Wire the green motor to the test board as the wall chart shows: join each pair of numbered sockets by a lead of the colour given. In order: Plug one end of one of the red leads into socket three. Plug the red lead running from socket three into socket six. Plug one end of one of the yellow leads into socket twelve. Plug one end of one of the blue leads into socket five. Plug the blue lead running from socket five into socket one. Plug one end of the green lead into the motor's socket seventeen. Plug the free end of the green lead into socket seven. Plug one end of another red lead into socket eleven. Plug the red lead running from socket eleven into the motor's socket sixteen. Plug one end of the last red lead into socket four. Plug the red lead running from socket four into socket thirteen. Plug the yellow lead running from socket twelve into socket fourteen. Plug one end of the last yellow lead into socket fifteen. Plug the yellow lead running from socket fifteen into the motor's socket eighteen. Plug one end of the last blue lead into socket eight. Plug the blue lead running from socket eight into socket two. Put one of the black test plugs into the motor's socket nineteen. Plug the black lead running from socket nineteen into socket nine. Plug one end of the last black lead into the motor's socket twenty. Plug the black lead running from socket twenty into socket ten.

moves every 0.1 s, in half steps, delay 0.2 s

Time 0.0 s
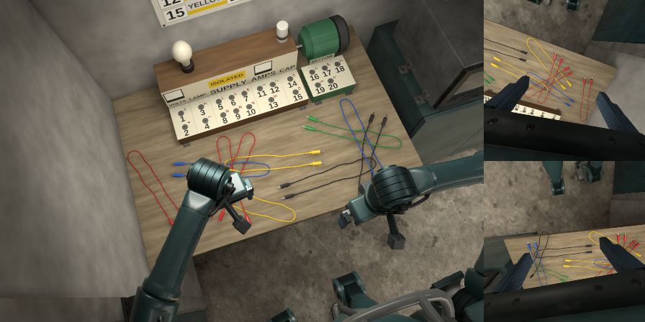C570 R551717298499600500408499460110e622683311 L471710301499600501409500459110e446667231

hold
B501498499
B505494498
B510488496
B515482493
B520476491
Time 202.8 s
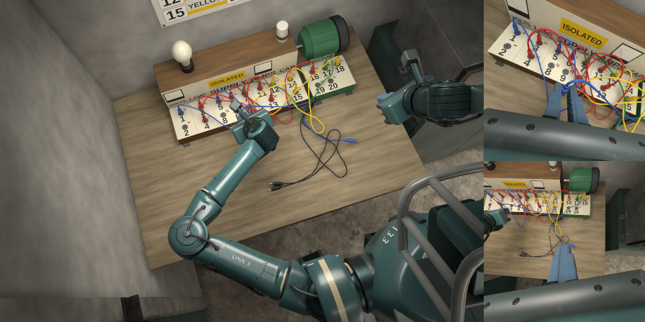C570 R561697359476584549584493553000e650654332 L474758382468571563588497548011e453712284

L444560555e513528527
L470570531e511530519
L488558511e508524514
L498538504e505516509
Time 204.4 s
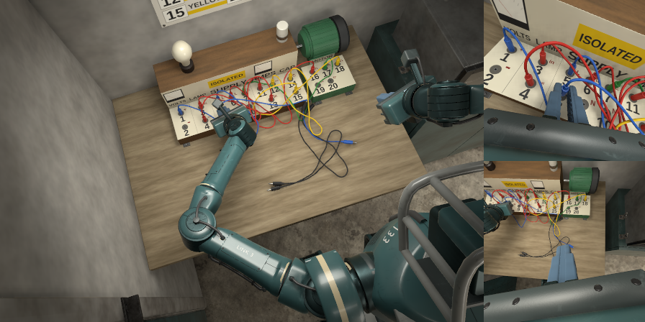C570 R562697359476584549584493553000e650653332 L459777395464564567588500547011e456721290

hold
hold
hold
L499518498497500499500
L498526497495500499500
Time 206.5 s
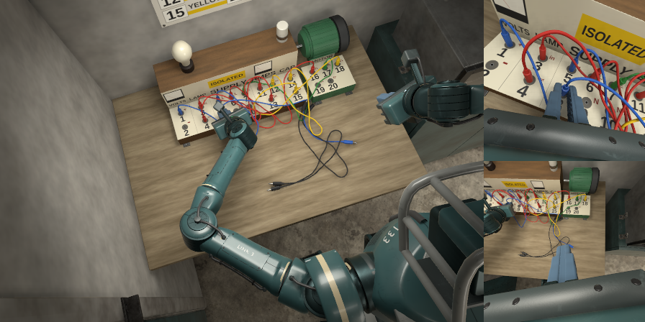C570 R562697359476584549584493553000e650653332 L460780395463564568588500548011e456723290

hold
L502498499
L506490490
L512476477
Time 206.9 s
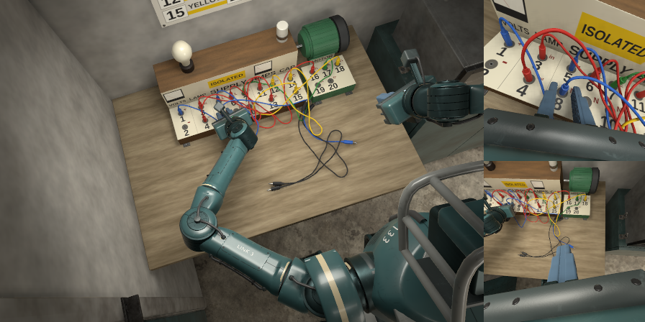C570 R561697359476584549584493553000e650653332 L460780395463564568588500547024e456723290

L522450455499500498500
L535426440495500496504
L547414438490500494500
Re500500500 L563416445485498490500e493454483
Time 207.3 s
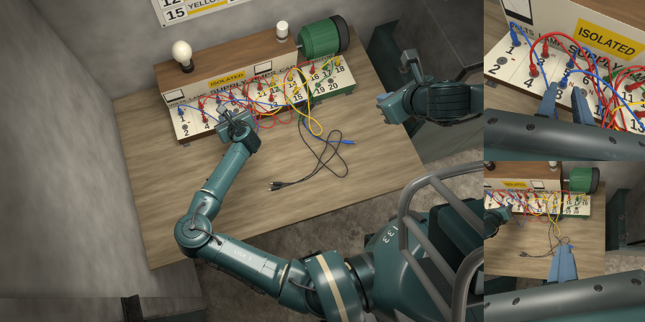C570 R561698359476584549584493553000e650653332 L463773388464565567588500548024e454720286

L588442456485496479500e505460509
Re500500500 L608472467484492465500e512478525
L617498478482488448500e517496537
L618510487477482437500e520504542
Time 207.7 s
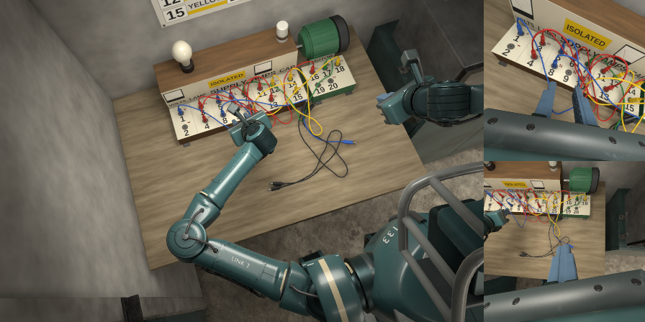C570 R562698359476584549584493553000e650654332 L479758378471574561587494550028e452712282

L616520488473476433500e524510546
L617518490469474435500
L615516491464474438500
L613516492460474440500
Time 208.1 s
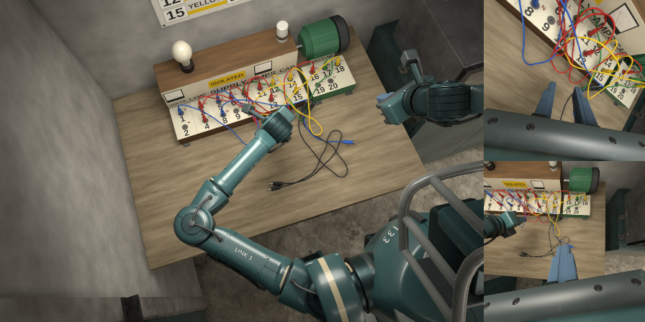C570 R561698359476584549584493553000e650653332 L503761375500589545569468564028e456712290

L611516491455474443500
L609516492453474446500
L609518492449474451500
L607524493446476455500
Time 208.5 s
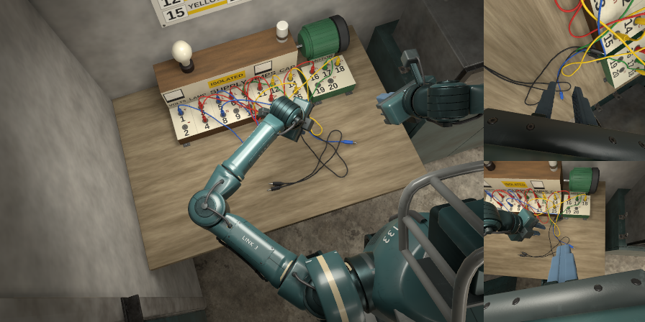C570 R561697359476584549584493553000e650653332 L527764373533592521539466586028e462718301

L603542494450480462500
L595562496457484470500
L569576495474490483500
L542576497489496493500
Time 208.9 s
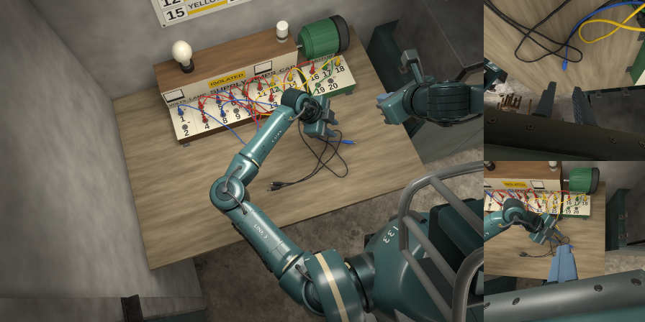C570 R561697359476584549584493553000e650653332 L549771372559581496517492598028e473727311

L518560499
L506538499
L500518500
hold
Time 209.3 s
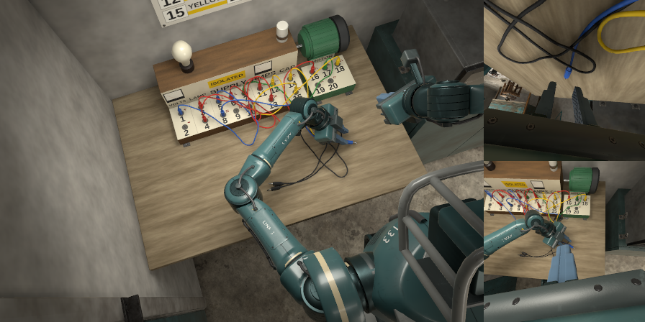C570 R561697359476584549584493553000e650653332 L557785372564576491514500599028e481737314

hold
hold
L503514501502496511500
L505530501502492520500
L510536501502492520500
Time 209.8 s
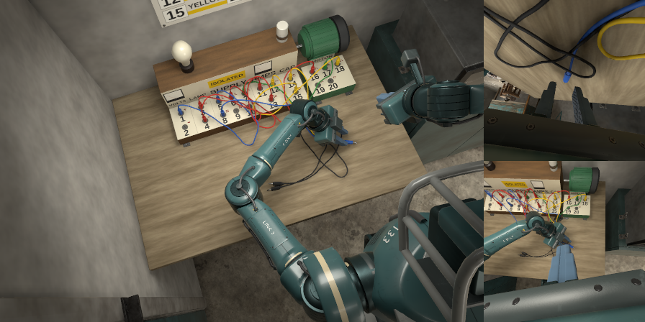C570 R561698359476584549584493553000e650653332 L557787372563577491514500599028e481738314

L507534500502494515500
L504526500502496511500
L500514500
L500506500
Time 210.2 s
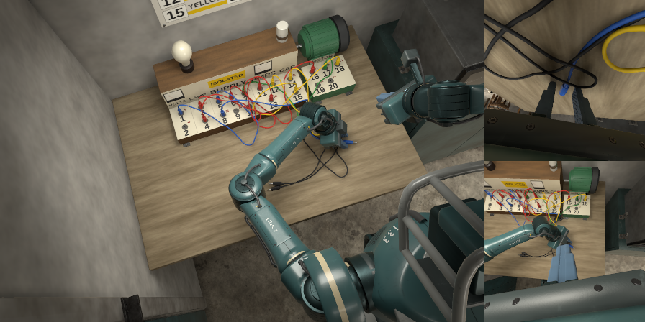C570 R561698359476584549584493553000e650653332 L558794372553585496509500600028e483737316

hold
L500504500498500501472
hold
hold
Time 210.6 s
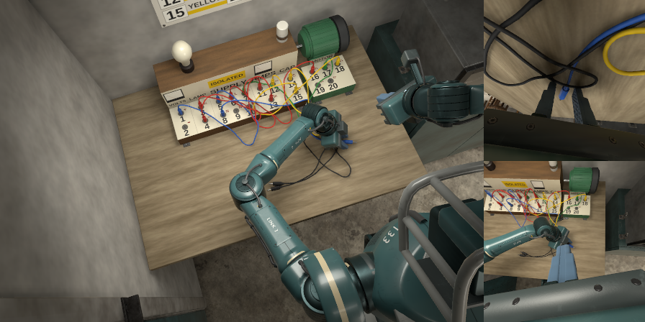C570 R561697359476584549584493553000e650653332 L558795372552585496508499600028e484737316

hold
hold
hold
hold
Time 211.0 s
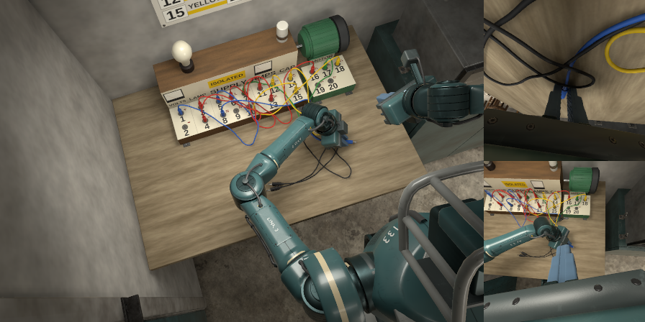C570 R561697359476584549584493553000e650653332 L558795372552585496508500600011e484737316

hold
hold
L496488500500500500500
L488470503
L466440506503502501500
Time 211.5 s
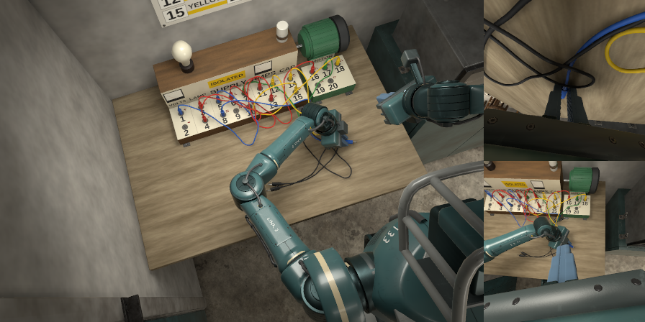C570 R561698359476584549584493553000e650653332 L558795372552585496508500600011e484737316

L444424507507504505500
L417422509519508512500
L399430510532516519500
L390446510541522527500
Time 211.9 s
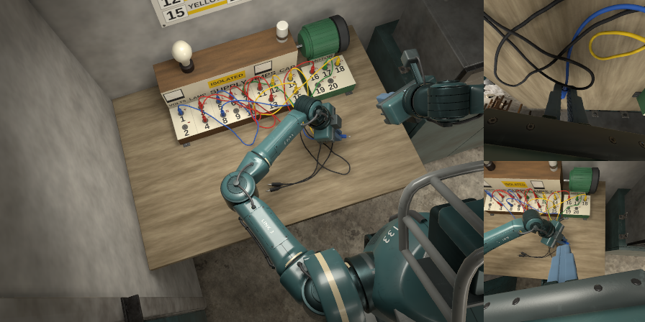C570 R561697359476584549584493553000e650653332 L550782373549587499510496599011e479731315

L389460509545526534500
L389472509545526541500e449456448
L387476508544528544500
L387480505541528548500
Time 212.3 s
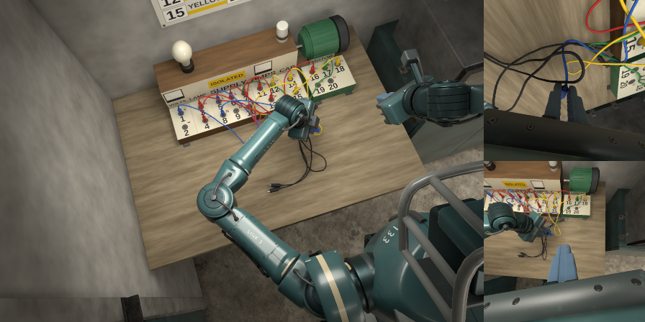C570 R561698359476584549584493553000e650653332 L527771375532593519529471591011e467721305

L388482502538528550500
L388484502536528553500
L388484502533526557500
L389488500529524562500
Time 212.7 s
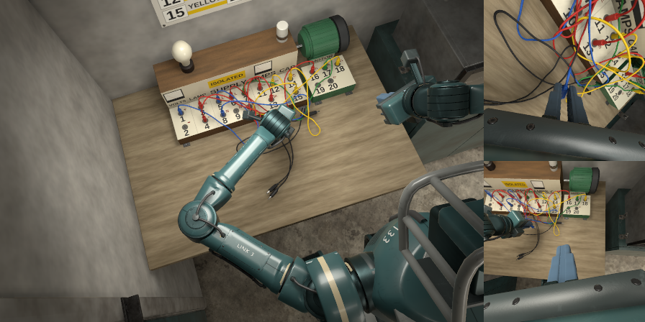C570 R561698359476584549584493553000e650653332 L503767376505590543559463572011e457715293

L390492497524522562500e477496449
L387496496521520560500e481496447
L385498497518516554500e481502447
L394500497512510537500e485508451
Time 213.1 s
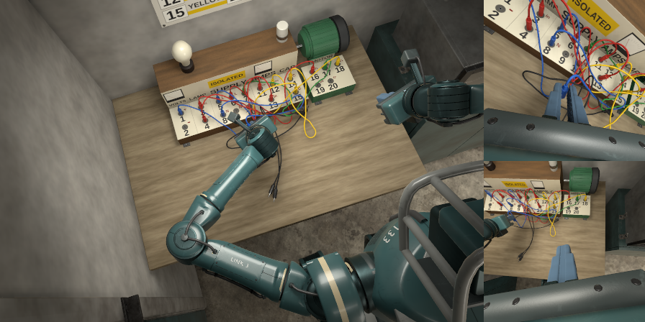C570 R561697359476584549584493553000e650653332 L483765375480578559581479555011e452714281

L410500497507504519500e488500456
L436504498502500508500e493500472
L459500501e495502484
L481500499
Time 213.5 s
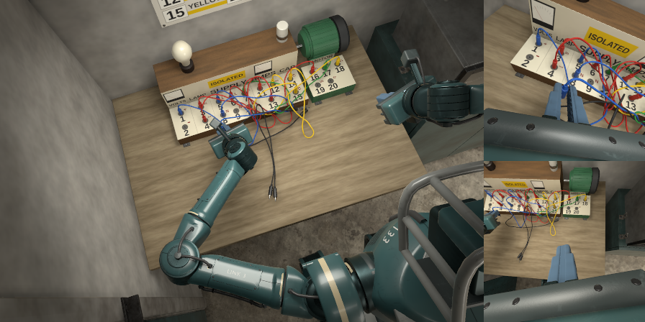C570 R561697359476584549584493553000e650653332 L459765374464565568588499547011e448714271

L495500499500500500500
L500500500
hold
hold
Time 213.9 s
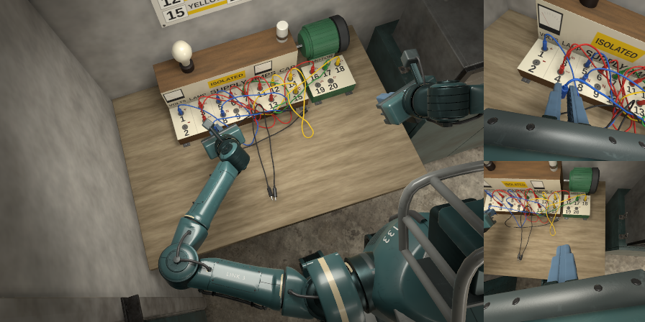C570 R561697359476584549584493553000e650653332 L455765374464564568588500547011e448714269

hold
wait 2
L486500496
L468502493
L437504490
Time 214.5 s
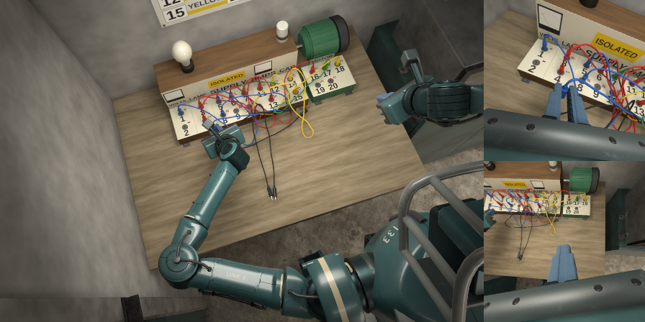C570 R561698359476584549584493553000e650653332 L455765374464564568588500547011e448714269

L412506496
L400504523
L403506552e504498539
L424518560501498502500e512500556
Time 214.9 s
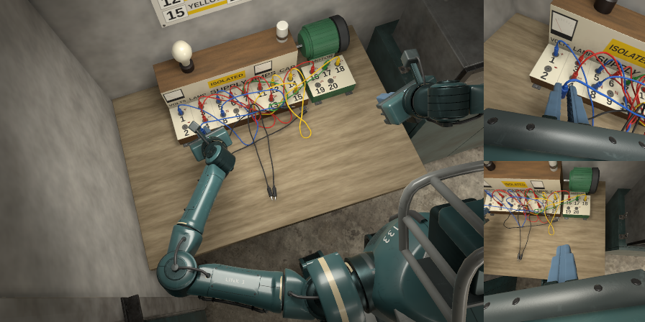C570 R561697359476584549584493553000e650653332 L444765373464565567588500547011e447715264

L448530551e513506555
L473536529
L489528513
L497518502
